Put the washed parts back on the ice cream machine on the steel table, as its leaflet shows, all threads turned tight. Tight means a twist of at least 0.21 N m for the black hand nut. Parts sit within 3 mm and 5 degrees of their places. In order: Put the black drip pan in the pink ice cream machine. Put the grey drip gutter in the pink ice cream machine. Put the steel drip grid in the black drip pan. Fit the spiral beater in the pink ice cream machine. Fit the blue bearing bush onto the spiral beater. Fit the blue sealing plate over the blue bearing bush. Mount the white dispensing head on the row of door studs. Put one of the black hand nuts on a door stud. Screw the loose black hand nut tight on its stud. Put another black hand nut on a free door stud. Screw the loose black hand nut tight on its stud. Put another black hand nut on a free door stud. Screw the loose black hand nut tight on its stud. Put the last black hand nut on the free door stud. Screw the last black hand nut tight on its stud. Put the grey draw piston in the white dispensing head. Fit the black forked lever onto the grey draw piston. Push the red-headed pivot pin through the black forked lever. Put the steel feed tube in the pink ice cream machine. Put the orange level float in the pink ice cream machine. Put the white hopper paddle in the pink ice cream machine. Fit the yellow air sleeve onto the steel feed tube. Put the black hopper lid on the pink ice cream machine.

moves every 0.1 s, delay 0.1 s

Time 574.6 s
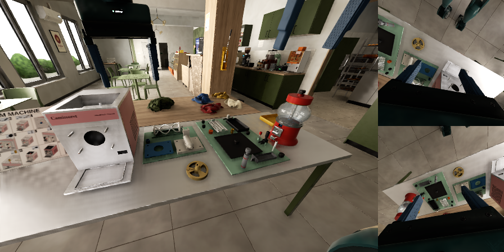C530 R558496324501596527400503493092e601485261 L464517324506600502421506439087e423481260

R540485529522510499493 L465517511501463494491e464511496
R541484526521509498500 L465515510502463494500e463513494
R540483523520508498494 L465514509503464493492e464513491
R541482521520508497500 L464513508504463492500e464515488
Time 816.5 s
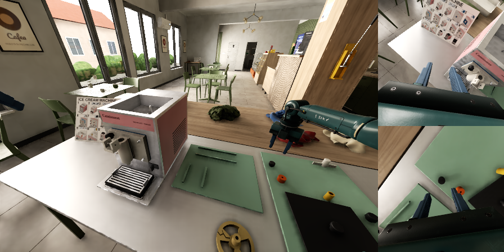C530 R608606367500600500566500425050e614543293 L381531327487576563598500520043e369518225

R503529501
R502518500
hold
hold
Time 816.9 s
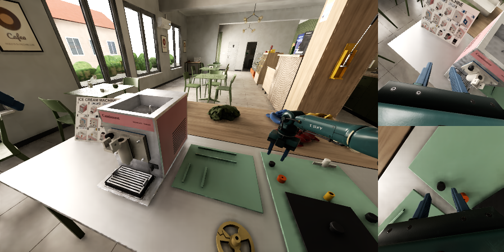C530 R609614368500600500566501425050e613545294 L381531327487576563598500520043e369518225

hold
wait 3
R501511500
R501522500
R501524501
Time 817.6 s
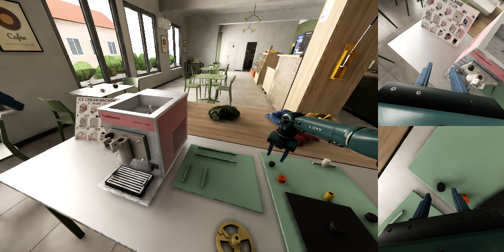C530 R609618368500600500566500425050e612547295 L381531327487576563598500520043e369518225

R500520501
R500516500
R500513500
R500512500
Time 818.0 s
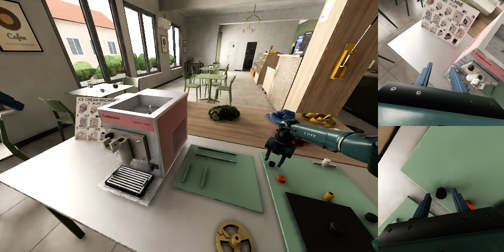C530 R609626368500600500566500425050e611550296 L381531327487576563598500520043e369518225

R500510500
R501506500
hold
hold
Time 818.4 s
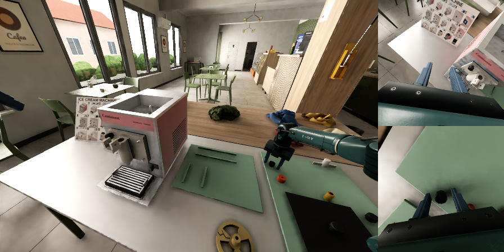C530 R610629368500600500566500425050e610551296 L381531327487576563598500520043e369518225

R499500500500500500460
R499500500500500500460
R500500500500500500460
R500500500500500500460
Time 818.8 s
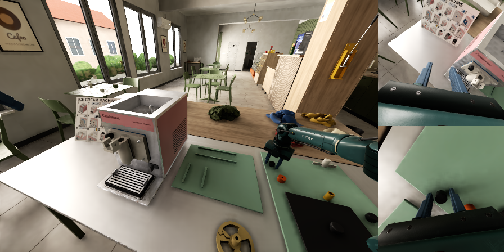C530 R609629368500600500566500425031e610551296 L381531327487576563598500520043e369518225

hold
hold
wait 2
R500489500
R500478500
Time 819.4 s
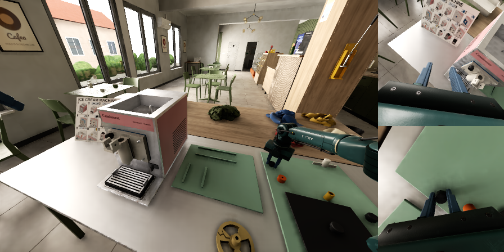C530 R609627368500600500566500425027e611550296 L381531327487576563598500520043e369518225

R501474500
R500476500
R500486500
hold
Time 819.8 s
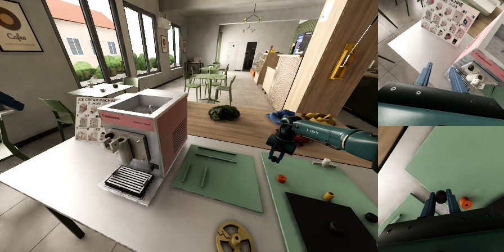C530 R609618368500600501566501425027e612547295 L381531327487576563598500520043e369518225

R500499500
hold
R500500500
hold
B498502502
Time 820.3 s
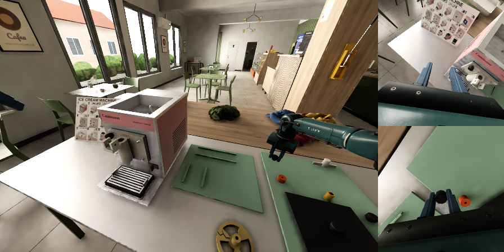C530 R609617368500600500566500425027e612547295 L381531327487576563598500520043e369518225

B494505508
B489510516
B482516525
B476521533
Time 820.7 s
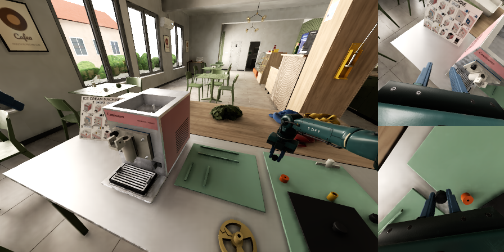C530 R609618368500600500566500425027e610547294 L381531327486576563598501520043e368518222

B471525540
B468528545
B464530549
B462532553
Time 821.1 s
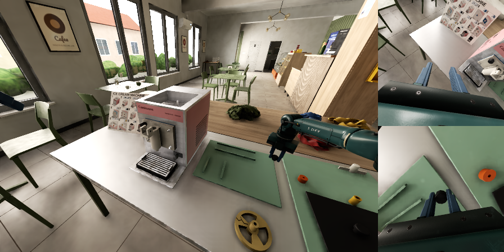C530 R609618368500600500566500425027e609547294 L381531327487576563598500520043e368518220

B460533555
B460533555
B461532554
B462531552
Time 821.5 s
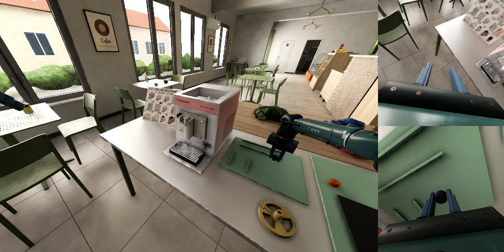C530 R609617368500600500566500425027e609547295 L381531327487576563598500520043e368518220

B465529548
B469527543
B474523536
B479519530
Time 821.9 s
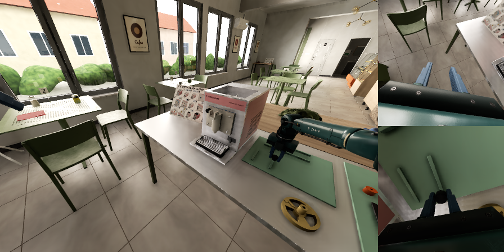C530 R609617368500600500566500425027e611547295 L381531327487576563598500520043e369518222

B484513523
B490508514
hold
hold
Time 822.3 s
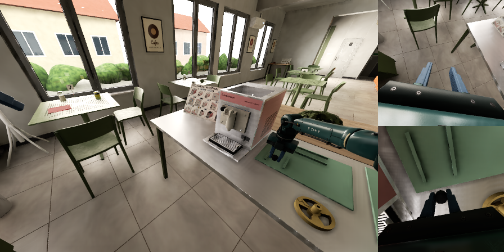C530 R609617368500600501566500425027e613547295 L381531327487576563598500520043e370518225

hold
hold
hold
hold
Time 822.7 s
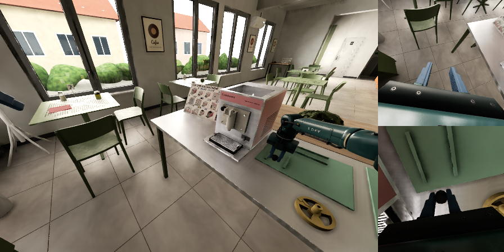C530 R609618368500600500566501425027e612547295 L381531327487576563598500520043e369518225

hold
R482495507505497489500
R463489513511494477500
R454486516514492473500
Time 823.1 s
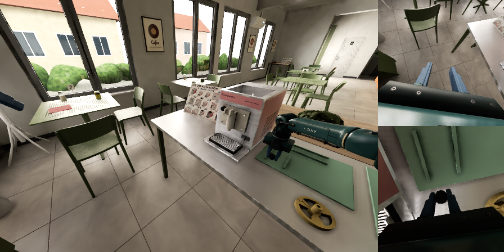C530 R602615371516598508569495427027e611545296 L381531327487576563598500520043e369518225

R454486517514492473500
R456486517513492473500
R457484516514492473500
R460483514514492472500
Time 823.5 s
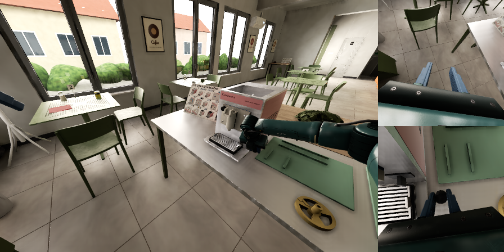C530 R582609378552580531572480434027e600543306 L381531327486576563598500520043e369518225

R465482512514492472500
R471483510513493473500e460499521
R475484508512493475500e462498517
R478484507512493476500
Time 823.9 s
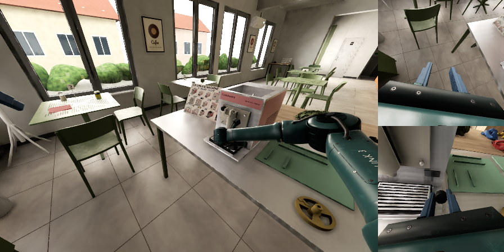C530 R567600383574541553567462436027e582542315 L381530327487576563598500520043e369517225

R480484507512493476500
R484486508510494479500
R488488509509495482500
R496490512507496485500
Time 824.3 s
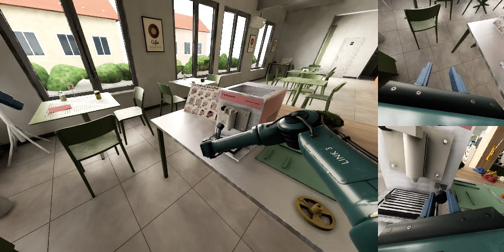C530 R561595386577511563560453435027e570544319 L381530327487576563598500520043e370517225

R505492515505497489500
R514496518503498494500
R519499518
R514500512
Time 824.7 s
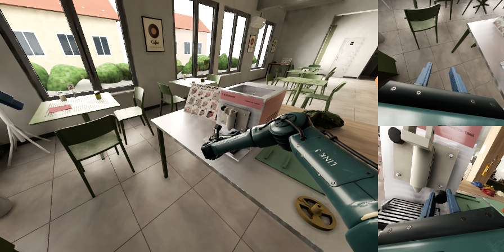C530 R566592393576500565556450434027e569546319 L381530327487576563598500520043e369517225

hold
hold
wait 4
R501500501
R503500502
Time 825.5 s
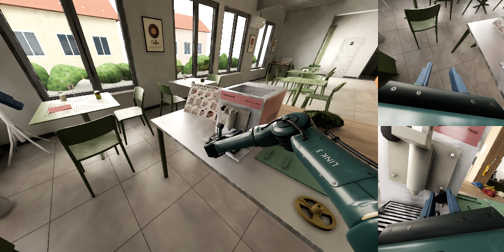C530 R567592394576500565556450434027e569546319 L381530327487576563598500520043e369517225

R504501503
R504501503
R504500504
R504500504
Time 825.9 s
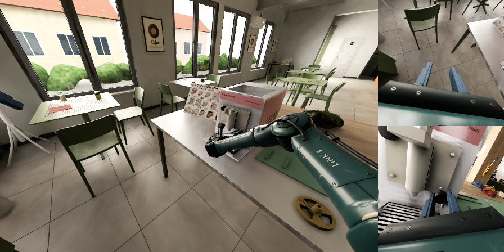C530 R569593396576500565556450434027e569546319 L381530327487576563598500520043e369517225

R504500504
R504500503
R504500503
R504500504
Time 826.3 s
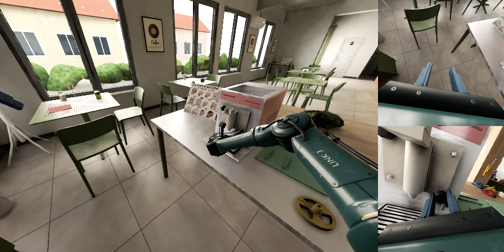C530 R571593397576500565556450434027e570546319 L381530327487576563598500520043e369517225

R504500504
R504500503
R505500504
R505500504
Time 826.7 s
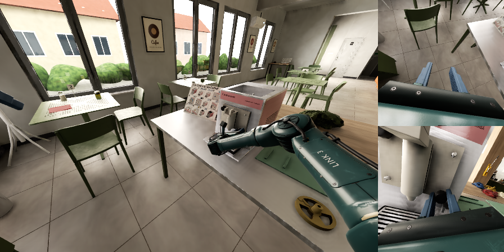C530 R573592399576500565556450434027e570547319 L381530327487576563598500520043e370517225

R503501503
R502501502
R500501501
hold
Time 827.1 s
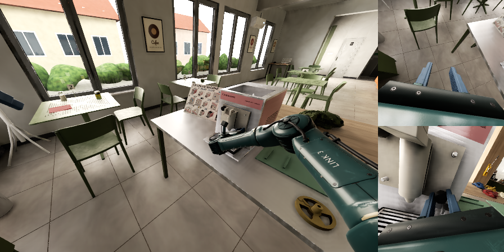C530 R573592399576500565556450434027e570547319 L381530327487576563598500520043e370517225

hold
hold
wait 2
R501501501516499514500
R501501501531499527500
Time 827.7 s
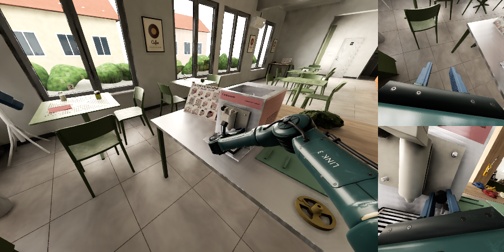C530 R573592399576500565560461430027e571547319 L381530327487576563598500520043e370517225

R500501501537500532500
R500501501537500533500e506509498
R500501501538500533500
R500501501535500531500
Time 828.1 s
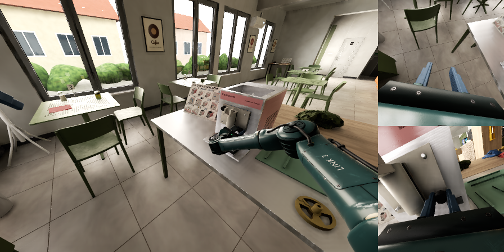C530 R573592399576499565561533428027e574551318 L381530327487576563598500520043e370517225

R500501501522499519500
hold
hold
hold
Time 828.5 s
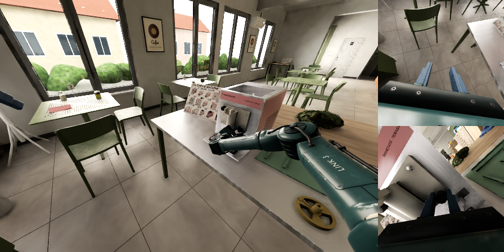C530 R574592399576499565554556437027e574552318 L381530327487576563598500520043e370517225

R500501501481500484510
R500501501463500468507e489487504
R500500501456500462500
R499499500456500462500
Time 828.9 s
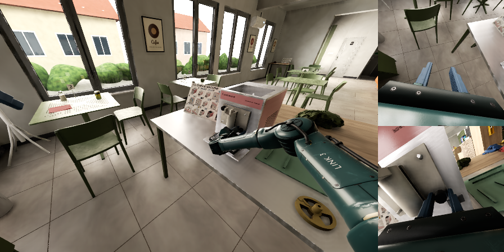C530 R574592399576499565565500424034e571547319 L381530327487576563598500520043e370517225

R500500500456501462500
R500500500455501461500
R500500500455500462500e493494502
R500500500456500462500e499498500
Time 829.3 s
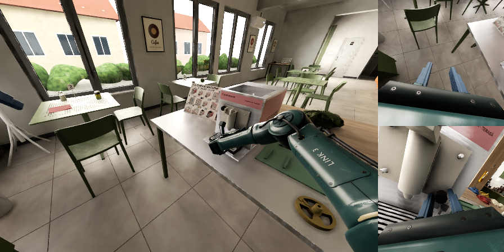C530 R574593399576500565541422452034e567544320 L381530327487576563598500520043e370517225

R500500500456500462500e498500501
R499500500455501461500e499501500
R499499500456501462500e500501500
R500501500455500461500e501501500
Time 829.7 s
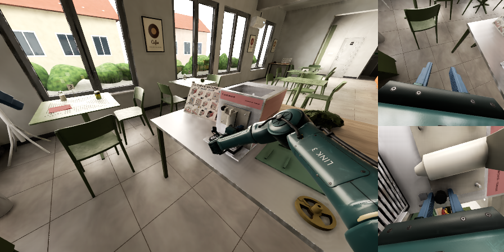C530 R573592399577499564486402515034e566543320 L381530327487576563598500520043e370517225

R500500500456500462500e500499500
R500501500456500462500e499499500
R500500500455500461500e502501500
R500499500456501461500e501499499
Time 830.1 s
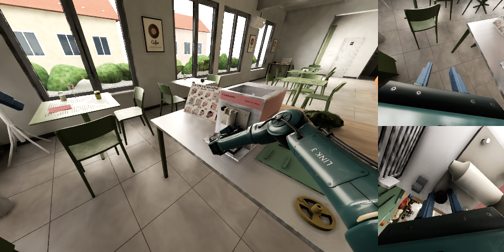C530 R573592399576499565442455567034e567544320 L381530327487576563598500520043e370517225

R500500500456501462500e499499500
R499500500455501462500e500500500
R500501500456500462500e501501500
R501500500456500462500e499497500
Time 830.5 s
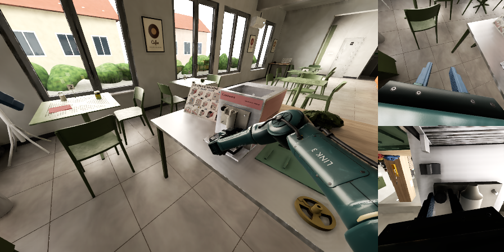C530 R574592399576499565444550566034e566543320 L381530327487576563598500520043e369517225

R500500500456500461500e500499500
R499499500456500461500e501500500
R501500500456501461500e501502500
R500500500461501467466e502502500
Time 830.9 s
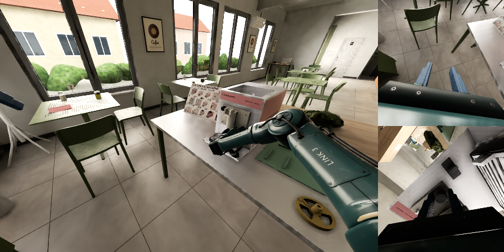C530 R573592399576499565484597520034e567543320 L381530327487576563598500520043e369517225

R500500500493500494500
R500500500527500523500
R500500500541500536500
R500500500545500538500
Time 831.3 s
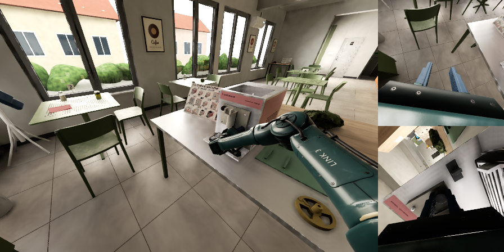C530 R573592399576499565467585540026e570546319 L381530327487576563598500520043e370517225

R500500500545500538500
R500500500545499538500
R500500500544499538500
R500500500544499538500
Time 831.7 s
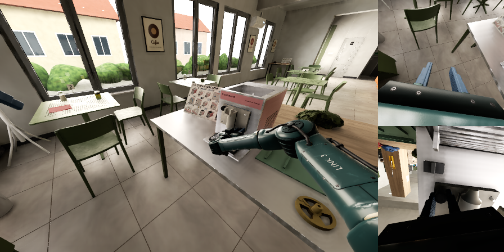C530 R574592399576499565435502576026e574551318 L381530327487576563598500520043e369517225

R500501500544499538500
R499501500544499538500
R499500501544499538500
R499500501545499539500
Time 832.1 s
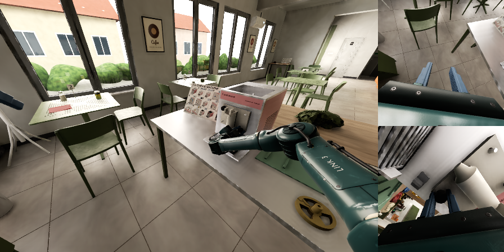C530 R574592399577499564453431555026e574552318 L381530327487576563598500520043e369517225

R499500501545499538500
R499500501545499538500
R499500501545499537500
R499500501545499538500
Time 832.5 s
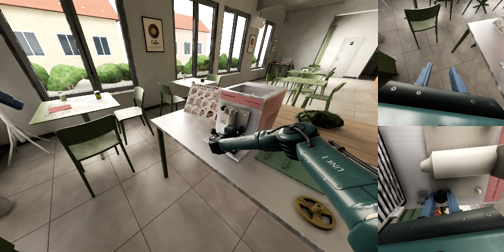C530 R574592399577500564512402486026e574552318 L381530327487576563598500520043e369517225

R499500501545499537500
R499500501545499537500
R499500501545499537500
R499500501546500538500
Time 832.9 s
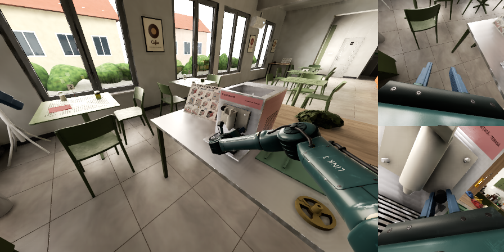C530 R574593399576500565553443437026e574552318 L381530327487576563598500520043e369517225

R499500501545500539500
R499500501545500539500
R500500500545500539500
R500500500541500536500
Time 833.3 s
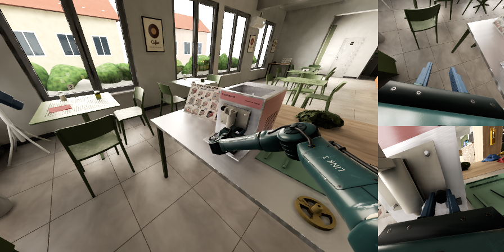C530 R574593400576500565562529427026e574552318 L381530327487576563598500520043e369517225

R500500500526500522500
R499500500509500507500
hold
hold
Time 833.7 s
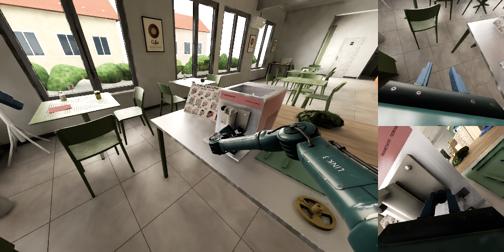C530 R574592400576500565554556437026e574552318 L381530327487576563598500520043e369517225

R500500500481500484510e493491503
R500500500463500467508
R500499500457500462500
R501500500455500462500
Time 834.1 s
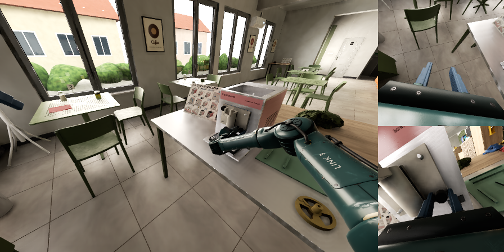C530 R574593399576499565565502424034e571548319 L381530327487576563598500520043e370517225

R500499500455500461500
R500499500456500461500
R500500500456501462500e492493501
R500500500456501462500e496499501
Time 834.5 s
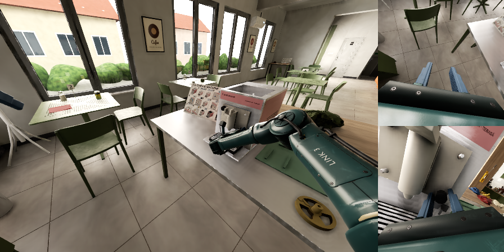C530 R574592400576500565541423452034e567543320 L381530327487576563598500520043e370517225

R500501500456500462500e499500500
R500501500456500462500e500500500
R500499500455500461500e501500500
R500499500456500462500e502501500
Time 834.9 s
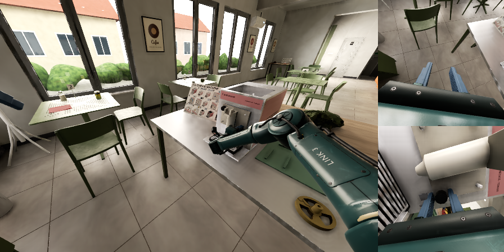C530 R574593400576500565480405523034e567544320 L381531327487576563598500520043e369517225

R500501500456500462500e500501500
R500500500455500461500e500500500
R500500500455500461500e500500500
R500500500456500462500e500500500
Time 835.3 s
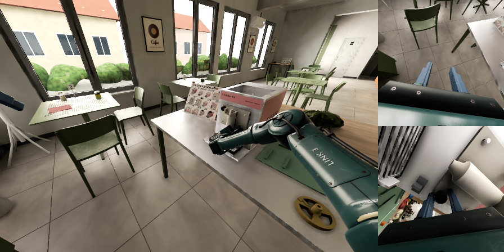C530 R574593400576500565439464571034e567543320 L381530327487576563598500520043e369517225

R500500500456500461500e498498500
R500500500456500461500e499499500
R500500500456501462500e500501500
R500500500455501461500e501502500
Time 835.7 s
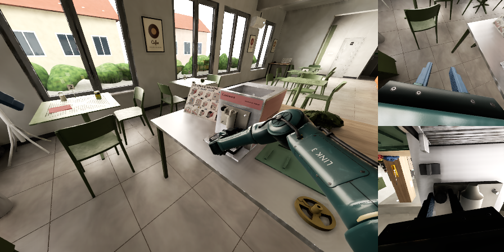C530 R574593400576499565441540570034e566544320 L381531327487576563598500520043e369518225

R500500500455500461500e500500500
R500500500455500462500e502501500
R500499500456500461500e501500500
R500500500463500467466e500501500
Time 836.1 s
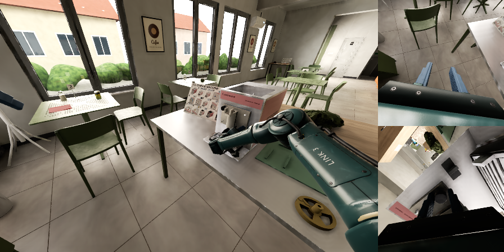C530 R574592399576499565483596520034e567543320 L381530327487576563598500520043e370517225

R500501500493500494500
R500501500526500523500
R500500500541500536500
R500500500544500539500
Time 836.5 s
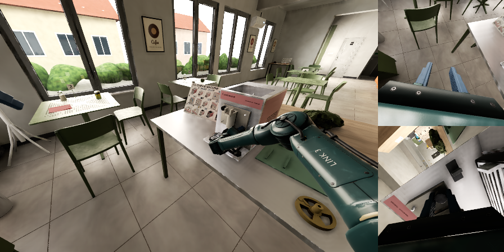C530 R574592400576499565461579547027e569546319 L381530327487576563598500520043e369517225

R500500500545500539500
R500501500545500539500
R500501500544500538500
R500501500543500538500
